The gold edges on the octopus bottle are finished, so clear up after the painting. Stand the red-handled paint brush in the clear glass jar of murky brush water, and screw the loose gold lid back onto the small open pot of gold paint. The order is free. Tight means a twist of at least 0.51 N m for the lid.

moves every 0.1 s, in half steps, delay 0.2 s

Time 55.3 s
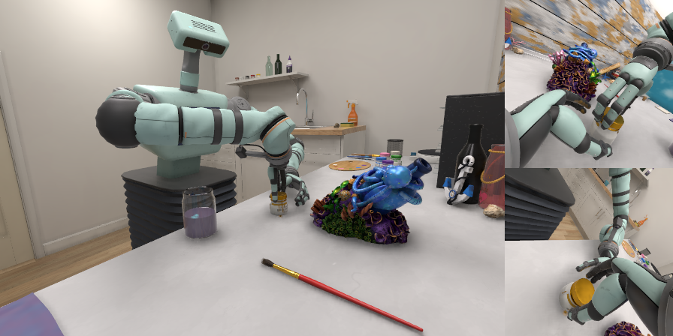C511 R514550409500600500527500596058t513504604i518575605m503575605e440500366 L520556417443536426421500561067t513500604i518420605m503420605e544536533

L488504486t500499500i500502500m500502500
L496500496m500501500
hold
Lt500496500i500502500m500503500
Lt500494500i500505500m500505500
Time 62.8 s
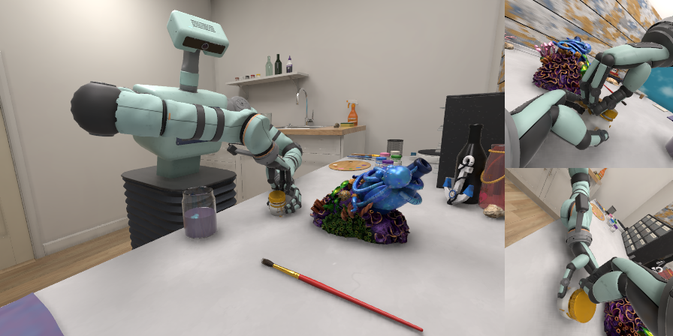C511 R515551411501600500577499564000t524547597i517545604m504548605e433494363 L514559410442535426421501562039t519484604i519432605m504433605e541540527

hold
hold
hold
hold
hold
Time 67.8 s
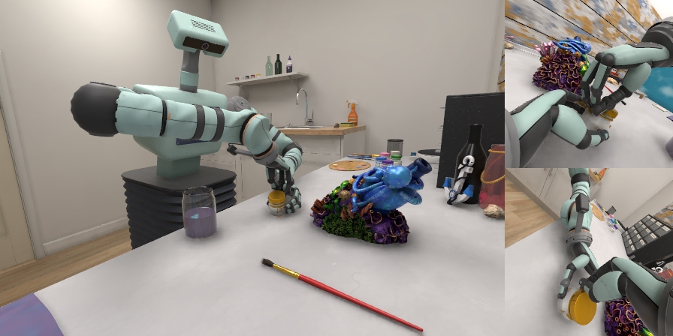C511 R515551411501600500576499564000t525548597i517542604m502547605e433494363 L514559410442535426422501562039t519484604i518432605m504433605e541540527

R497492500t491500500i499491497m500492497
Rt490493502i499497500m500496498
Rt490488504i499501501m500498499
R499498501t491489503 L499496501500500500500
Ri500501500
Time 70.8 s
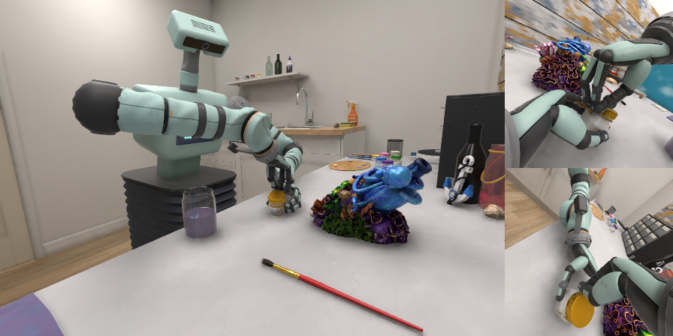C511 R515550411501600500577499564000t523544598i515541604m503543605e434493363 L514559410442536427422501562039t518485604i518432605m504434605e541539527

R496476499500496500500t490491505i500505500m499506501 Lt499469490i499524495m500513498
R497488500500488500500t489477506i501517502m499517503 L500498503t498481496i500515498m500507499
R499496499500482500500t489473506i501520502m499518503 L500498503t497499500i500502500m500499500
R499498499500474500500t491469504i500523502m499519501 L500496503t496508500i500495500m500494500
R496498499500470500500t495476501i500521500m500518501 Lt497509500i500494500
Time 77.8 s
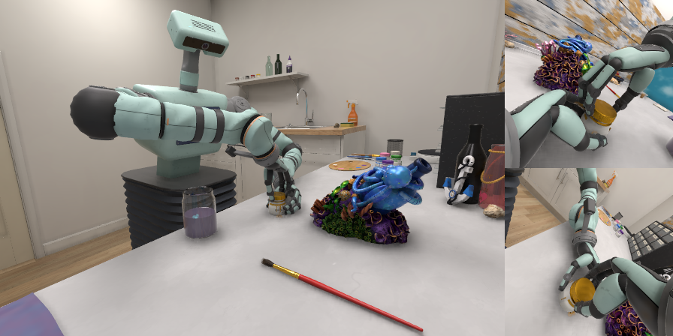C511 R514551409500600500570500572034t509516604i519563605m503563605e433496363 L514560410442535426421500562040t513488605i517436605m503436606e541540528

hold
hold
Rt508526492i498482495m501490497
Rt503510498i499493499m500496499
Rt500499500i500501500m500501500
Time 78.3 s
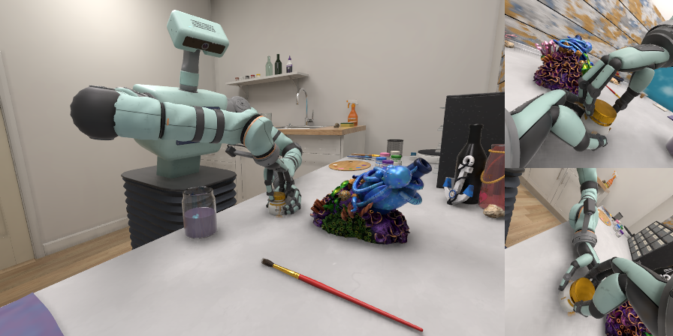C511 R514551409500600500570500572034t510516604i520563605m503563605e433496363 L514560410442535427421500562040t513488605i517436605m503436606e541540528

Rt500499500
R499496501t501499500i500502500m500502500
Rt501499500i500502500m500502500
Rt501495500i500505500m500505500 Lt503464488i500524493
Rt502494500i499506500m500506500
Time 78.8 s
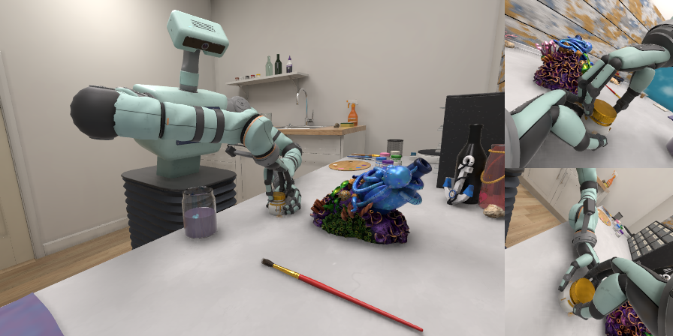C511 R514551410500600500570500572039t509513604i520565605m503565605e433496363 L514560410442536426421500562040t513488605i517436605m503436606e541540527

Rt502496500i498503500m500503500
Rt502499500i498500500
Rt501499500i499501500m501502500 Lm501514496
Rt501497500i500504500m501504500 Lt501472493i499517496m501511497
Ri500504500 Lt500490499i499503499m500500499
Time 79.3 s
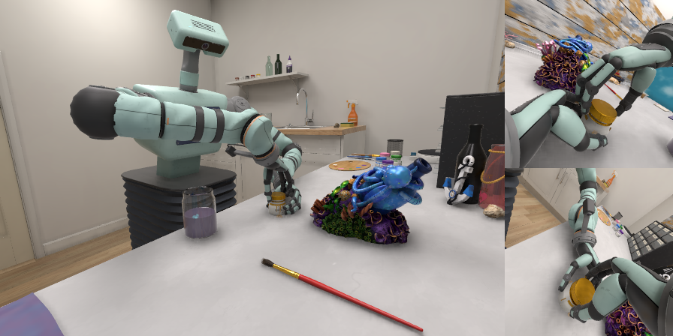C511 R514551410500600500570500571049t512508604i518570605m503570605e433496363 L515560410443536426421500561040t513488605i519436606m503436606e541540528

Rm500502500 Lt499504500i499492500m500492500
Lt499507500i499490500m500491500
Lt499507500i499491500m500491500
Li500496500m500496500
Lt500501500m500499500
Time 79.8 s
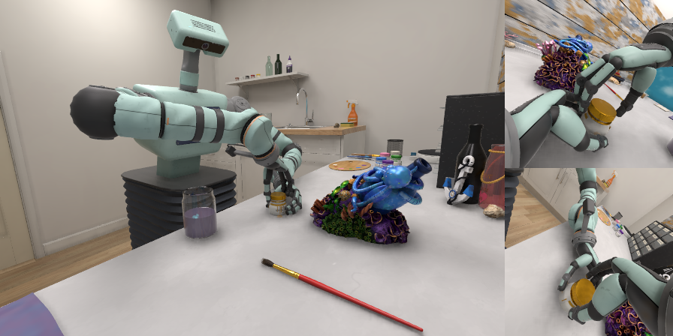C511 R514551410500600500570500571055t512505604i518574605m504573605e433496363 L515560410443536426421500561049t513491605i518430606m504430606e541540528

R499494501t500498500i500502500m500502500 L499496504t500503500i500498500m500498500
R499470501t500493500i500507500m500507500 L511490518t500506500i500494500m500494500
R499442501m500507500 L526478534t500506500
R499434504 L533460546
R499442504 L537446552
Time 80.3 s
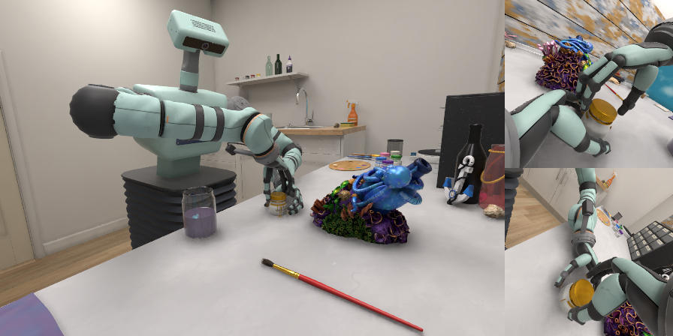C511 R514549409500600500570500571060t512503604i518576606m504576605e432494363 L516559412443536426421500561062t512498605i518423606m504423606e541539529

R499464501 L532432545e537432539
L524426536e535428529
R499496499 L520438526e525440523
L514454518
L505472510
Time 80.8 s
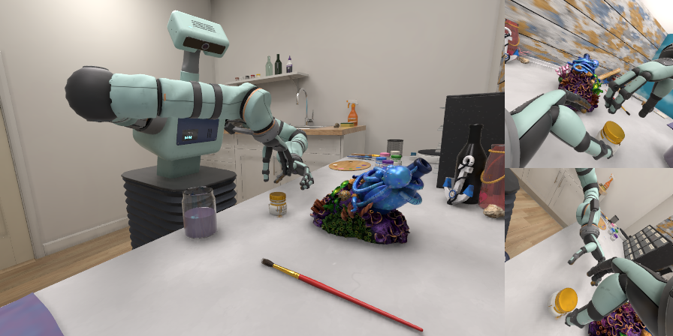C511 R514538410500600500570500571069t512498604i518580606m504580605e432488363 L525545423443536426421500561070t512502605i518420606m504420606e550524541

hold
L499496501
L499498501
hold
hold
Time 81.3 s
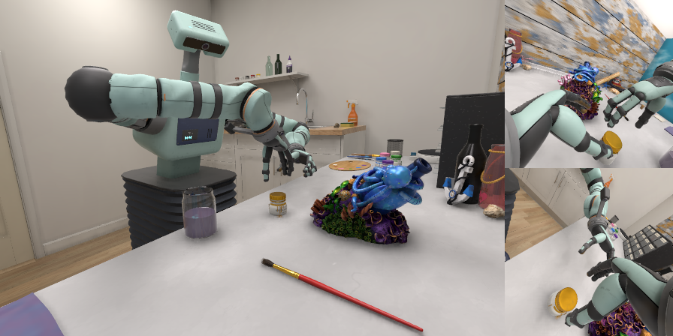C511 R514537410500600500570500571069t512498604i518580606m504580605e432488363 L527538426443536426421500561070t512502605i518420606m504420606e552518543

hold
hold
hold
hold
hold
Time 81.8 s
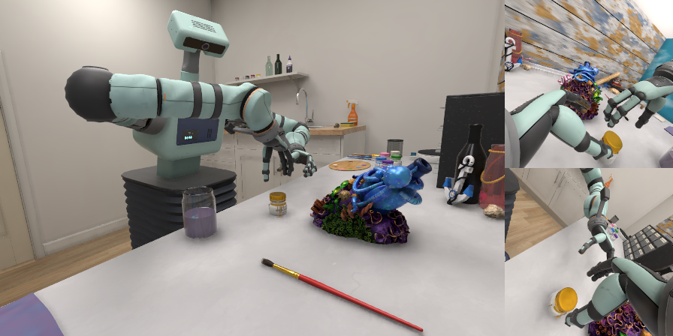C511 R514537410500600500570500571069t512498604i518580606m504580605e432488363 L527539426443536426421500561070t512502605i518420606m504420606e552518544

hold
hold
hold
hold
hold
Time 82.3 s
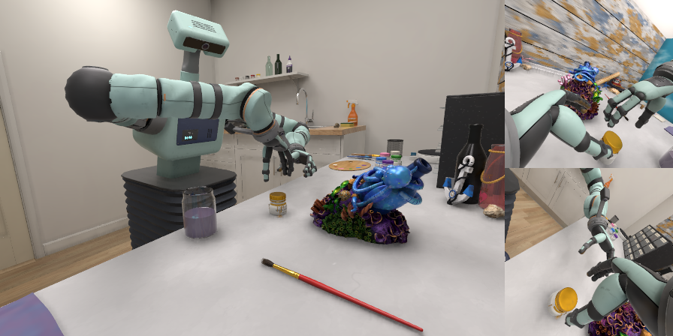C511 R514537410500600500570500571069t512498604i518580606m504580605e432488363 L527539426443536426421500561070t512502605i518420606m504420606e552518544

hold
hold
hold
hold
hold
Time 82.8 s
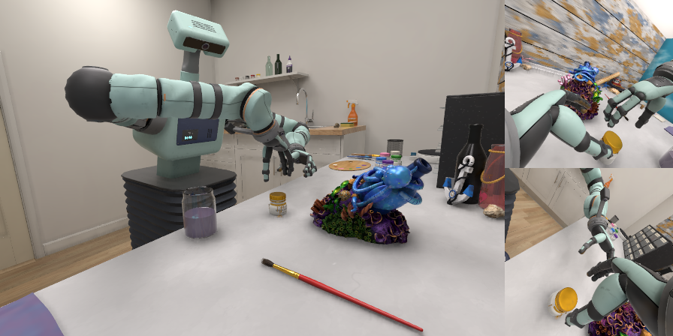C511 R514537410500600500570500571069t512498604i518580606m504580605e432488363 L527539426443536426421500561070t512502605i518420606m504420606e552518544

hold
hold
hold
hold
hold
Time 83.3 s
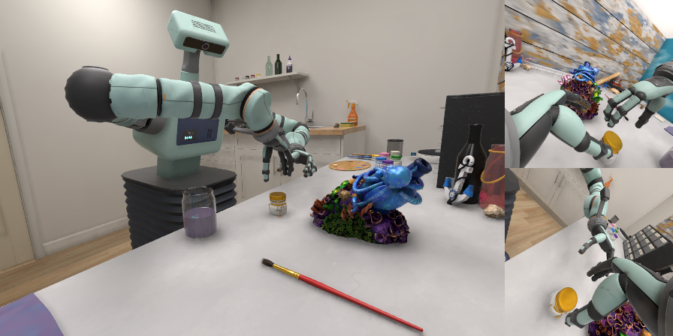C511 R514537410500600500570500571069t512498604i518580606m504580605e432488363 L527539426443536426421500561070t512502605i518420606m504420606e552518544

hold
hold
hold
hold
hold
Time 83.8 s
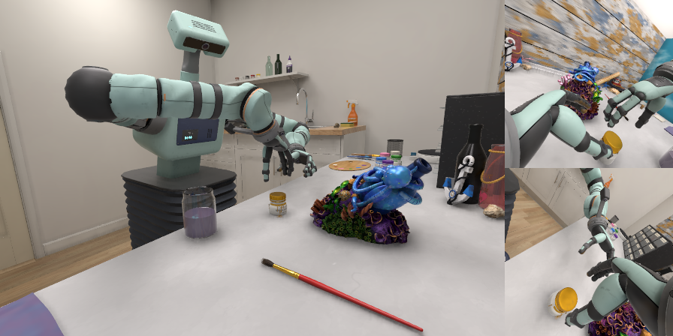C511 R514537410500600500570500571069t512498604i518580606m504580605e432488363 L527539426443536426421500561070t512502605i518420606m504420606e552518544

hold
hold
hold
hold
hold
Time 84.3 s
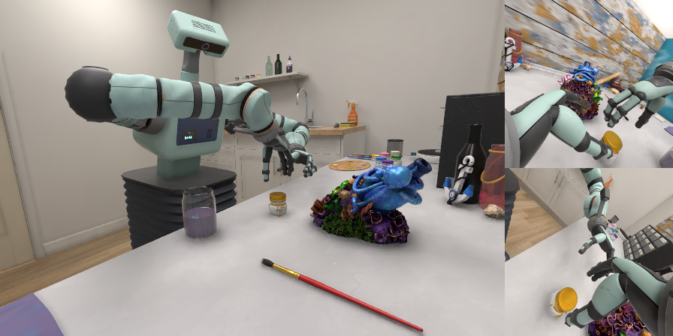C511 R514537410500600500570500571069t512498604i518580606m504580605e432488363 L527539426443536426421500561070t512502605i518420606m504420606e552518544

hold
hold
hold
hold
hold
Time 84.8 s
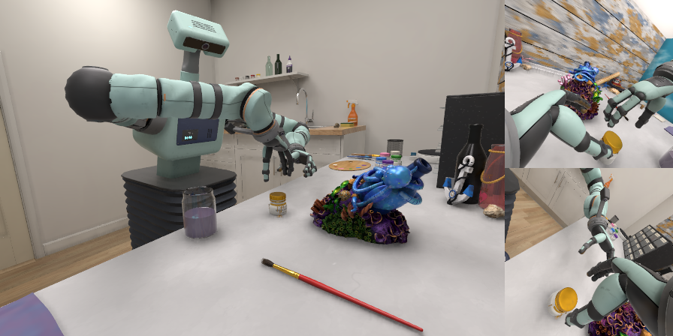C511 R514537410500600500570500571069t512498604i518580606m504580605e432488363 L527539426443536426421500561070t512502605i518420606m504420606e552518544

hold
hold
hold
hold
hold
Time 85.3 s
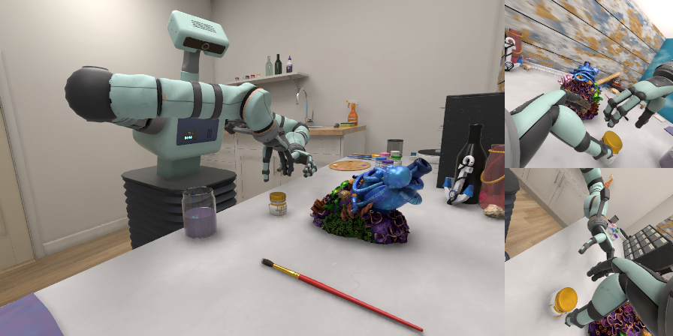C511 R514537410500600500570500571069t512498604i518580606m504580605e432488363 L527539426443536426421500561070t512502605i518420606m504420606e552518544

hold
hold
hold
hold
hold
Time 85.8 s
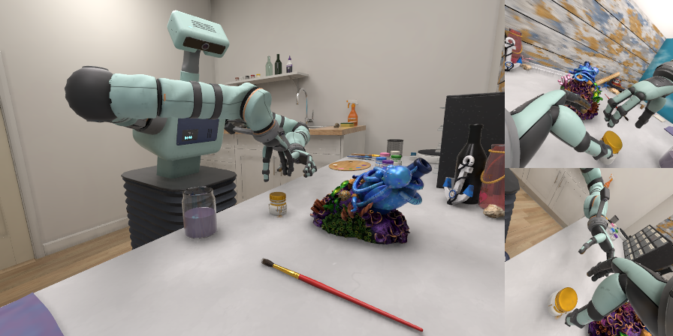C511 R514537410500600500570500571069t512498604i518580606m504580605e432488363 L527539426443536426421500561070t512502605i518420606m504420606e552518544

hold
hold
hold
hold
R499496501
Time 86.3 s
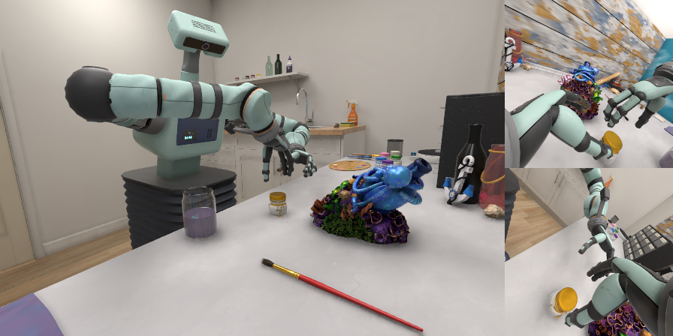C511 R514537410500600500570500571069t512498604i518580606m504580605e432488363 L527539426443536426421500561070t512502605i518420606m504420606e552518544

R499494501 L499494501
Re506502497 Le510504495
R497494503e507508493 Le517510494
R499496501e508518491 L500496500e521512492
Re507520490 L499492499499500499500e521512492
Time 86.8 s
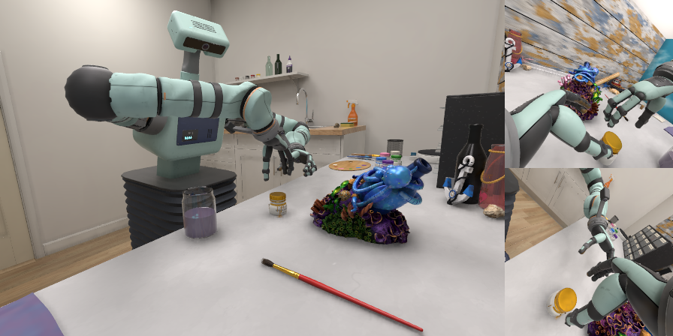C511 R514537410500600500570500571069t512498604i518580606m504580605e432488362 L527538426443536426421500561070t512502605i518420606m504420606e552518543

Re508524488 Le524516492
Re511528488 Le525516490
Re511528488 Le522516490
R499496501e511524491 L499496501e519514491
R497498500e510522492 Le517512491
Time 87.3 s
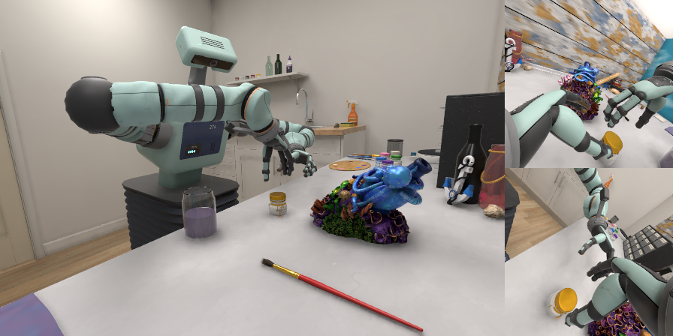C511 R514537410500600500570500571069t512498604i518580606m504580605e434494359 L527538426443536426421500561070t512502605i518420606m504420606e558523542

Re508520494 Le512512492
R499498501 L497498500
hold
hold
hold
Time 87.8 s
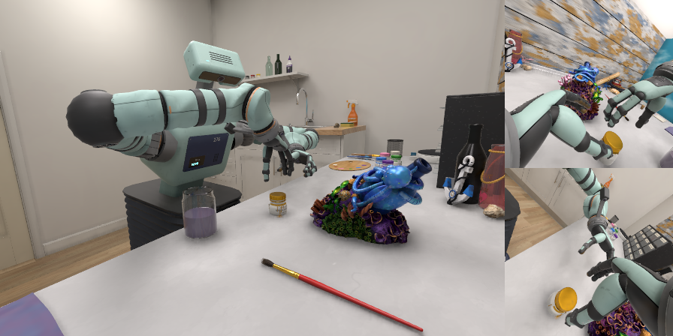C511 R514537409500600500570500571069t512498604i518580606m504580605e435498357 L527539426443536426421500561070t512502605i518420606m504420606e562526540

hold
hold
L499498501
hold
Rt500499500i499501500m500496500
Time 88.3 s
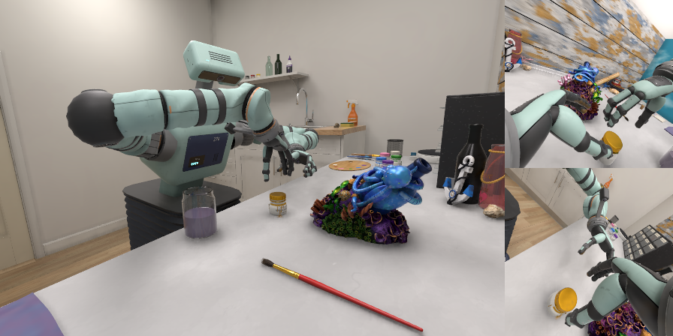C511 R514537410500600500570500571069t512498604i518580606m504580605e435498357 L527539426443536426421501561070t512502605i518420606m504420606e562526540

Rt500496500i498504500m500481495
Rt500494499i496507499m501462478
Rt500493499i496507498m501463464
Rt500494499i498504499m499477464
Rm500491480
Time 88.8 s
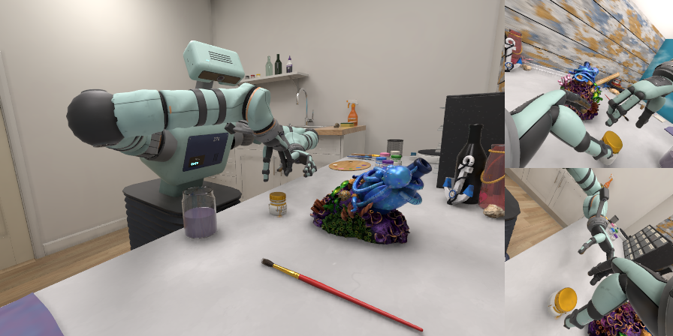C511 R514537410500600500570500571065t512495604i516585605m506560599e435498357 L527539426443536426421501561070t512502605i518420606m504420606e562526540

Ri498503499
Rm501499496
hold
hold
R501496484500518500500t500505501i500495501
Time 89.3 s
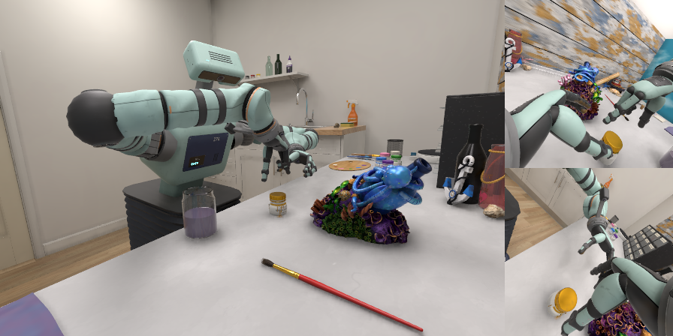C511 R514537410500600500570500571061t512489603i513589604m505537565e435498357 L527539426443536426421501561070t512502605i518420606m504420606e562526540

R502494464499538501500t501509500i500490499
R503492452499550501500t500512496i500488494
R506490446500558500500t500513489i500489489
R506490446499562499500t500512487i500490487
R507490447499562499500t500510490i500490492
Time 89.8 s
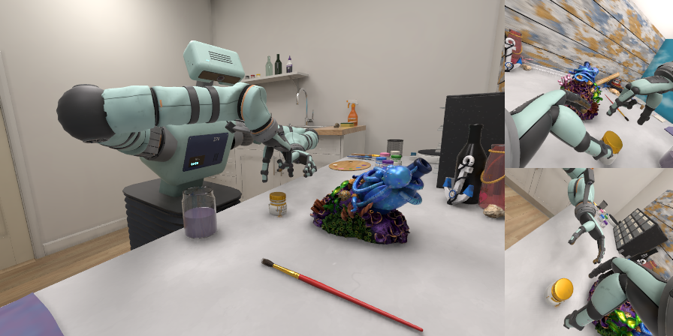C511 R515537403499600500585501553046t513498603i513578604m505537562e431496357 L527539426443536426421501561070t512502605i518420606m504420606e562526540

R507492447499562499500t501511495i501490496
R507492447499564499500t501510498i501490499
R506492446499564499500t501505500i501495500
R507492444497562500500i500496500
R507492444499562501500i500498500
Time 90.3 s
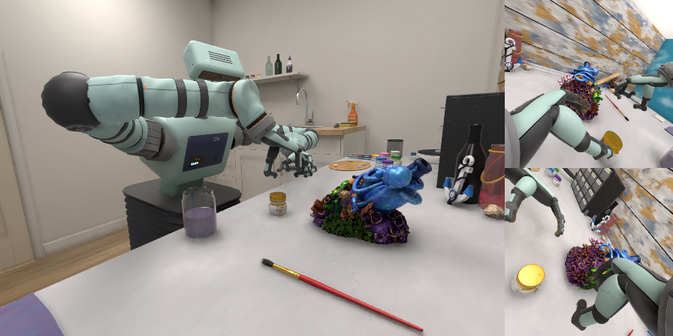C511 R517535388500600500600500496021t514516591i514562591m505537562e426491357 L527539426443536426421501561070t512502605i518420606m504420606e562526540

R507492444499564501500
R507494444497564500500t500503499
R508494443497562500500t500504499i501496499m500500499
R507496444497562500500t500502500i500499500m499500500
R506496443497564500500t500503499i500497499m499500500
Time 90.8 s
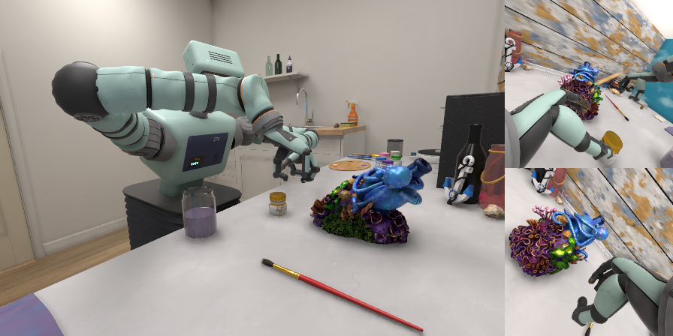C511 R520534372499600501580501440017t514518591i514558591m505537562e430487359 L527539426443536426421501561070t512502605i518420606m504420606e562526540

R507496444497564500500t500501500i500502500m500500501
R507498444497562500500
R506498446497562500500i500502501e554488524
R507498447499562501500
R507498447499562501500
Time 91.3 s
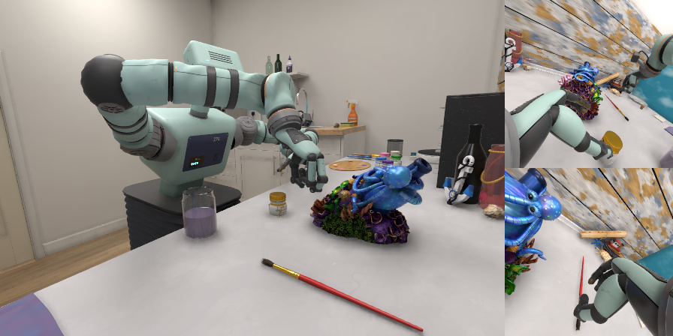C511 R522534356500600500533500405012t514522590i515557591m505537563e440484363 L527539426443536426421501561070t512502605i518420606m504420606e562526540

R507498447497562500500
R504500447497564500500
R504504447497564500500
R507518447499560501500
R509534449500556500500
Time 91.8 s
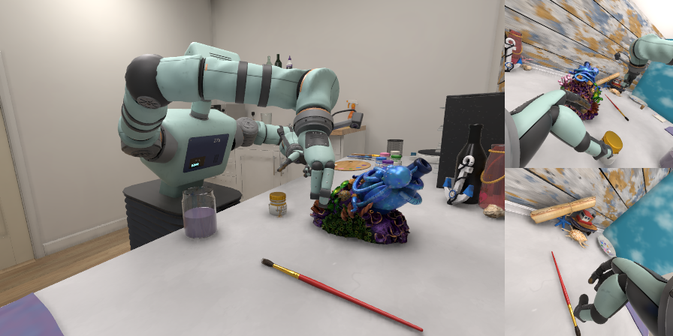C511 R525534341499600500473500404013t514521590i514558592m505537563e456483370 L527539426443536426421501561070t512502605i518420606m504420606e562526540

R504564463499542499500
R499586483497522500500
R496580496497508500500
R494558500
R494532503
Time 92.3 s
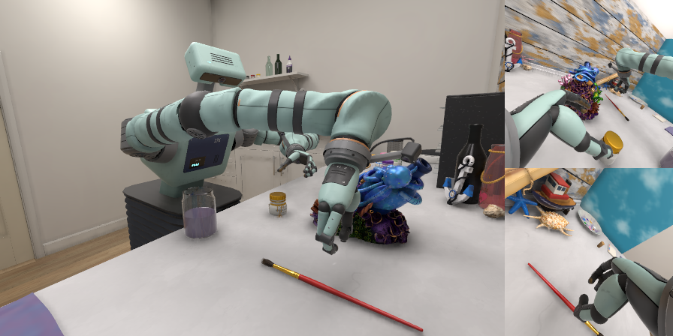C511 R527548329499600500435500424013t514521590i514558592m505537563e474499379 L527539426443536426421500561070t512502605i518420606m504420606e562526540

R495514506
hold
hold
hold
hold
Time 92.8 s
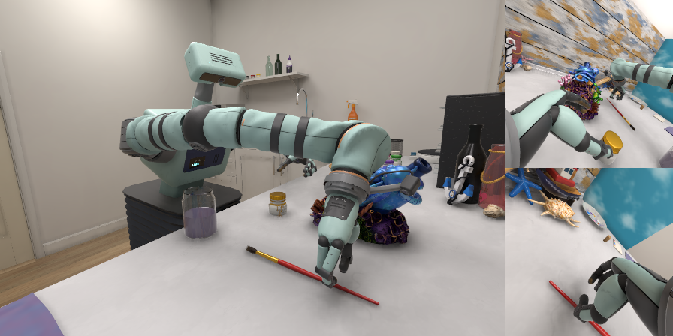C511 R527557329499600499435499424013t514521590i514558592m505537563e474504379 L527539426443536426421501561070t512502605i518420606m504420606e562526540

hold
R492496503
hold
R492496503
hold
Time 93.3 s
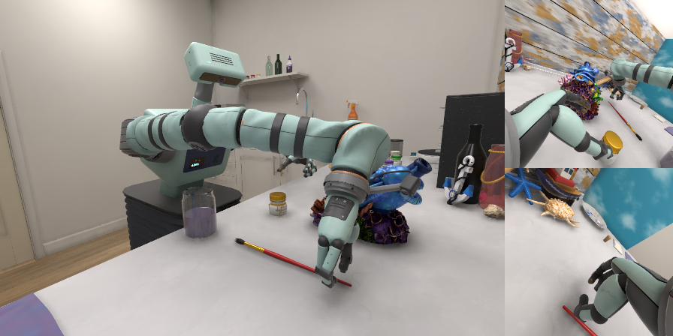C511 R527557329499600499435499424013t514521590i514558592m505537563e474504379 L527539426443536426421500561070t512502605i518420606m504420606e562526540

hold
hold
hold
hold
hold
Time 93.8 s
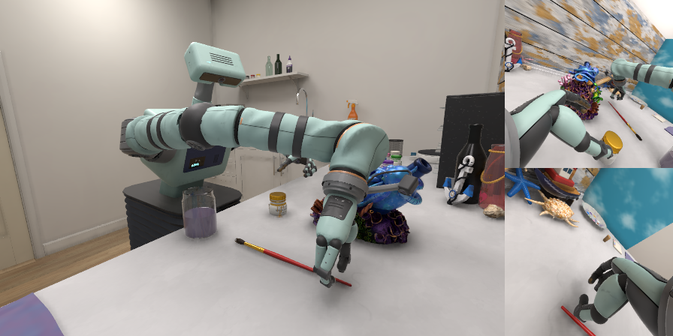C511 R526557329499600499435499424013t514521590i514558592m505537563e473503378 L527539426443536426421501561070t512502605i518420606m504420606e562526540

R490496518500492500500
R480496534501484499500
R470496545501476499500
R467496554501472499500
R467496557503470500500e452464478
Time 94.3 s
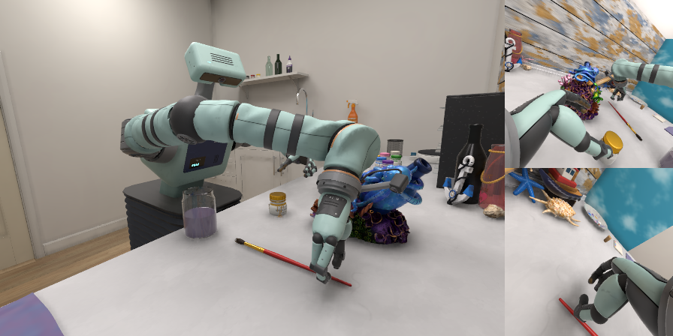C511 R525557332500600499439499421013t514521590i514558592m505537563e468498374 L527539426443535426421500561070t512502605i518420606m504420606e562526540

R469498553503472500500
R477498541501480501500
R483498528501486501500
R491498516503492500500
hold
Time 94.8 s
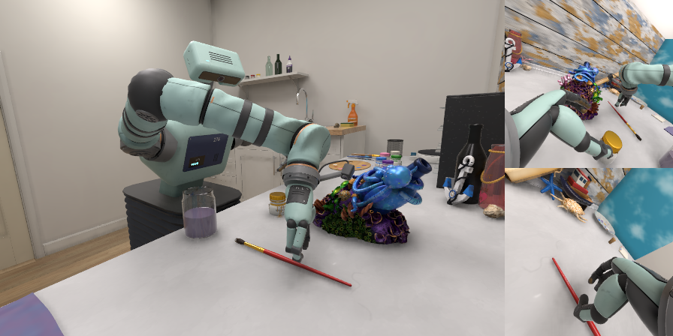C511 R517557345500600499461499408013t514521590i514558592m505537563e455488367 L526539426443535426421501561070t512502605i518420606m504420606e562526540

hold
R497496500
hold
hold
hold
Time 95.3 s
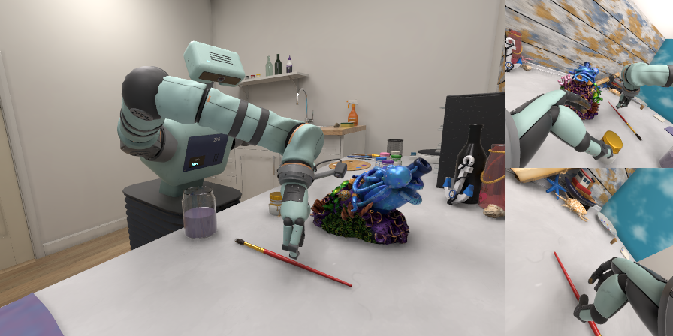C511 R516557347500600500464501407013t514521590i514558592m505537563e453488367 L527539426443536426421501561070t512502605i518420606m504420606e562526540

hold
R500496500
hold
hold
R499498501
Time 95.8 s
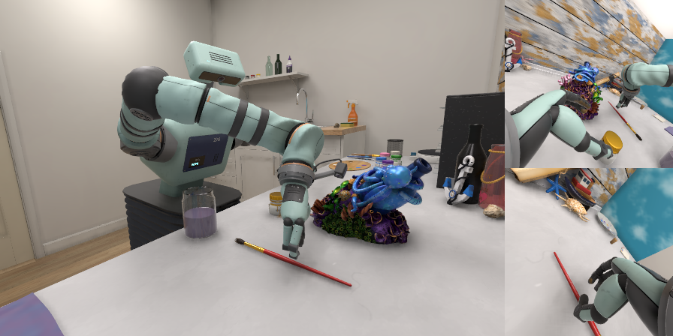C511 R516557347500600501464501407013t514521590i514558592m505537563e453488367 L527539426443536426421501561070t512502605i518420606m504420606e562526540

hold
hold
hold
hold
R504514493499500501500t500501500i500499500
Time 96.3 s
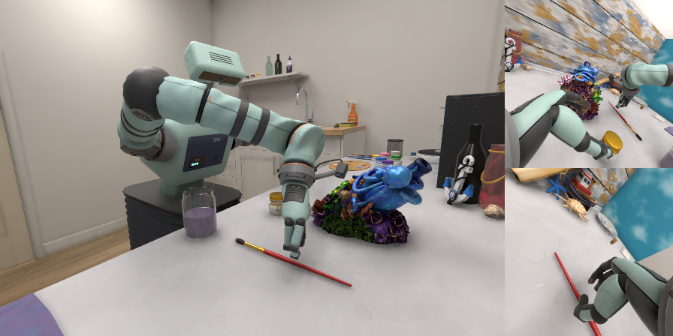C511 R516557347500600501464501407013t514521590i514558592m505537563e453488367 L527539426443536426421501561070t512502605i518420606m504420606e562526540

R509530487
R509532490
R503526497499498499500
R497512500
hold
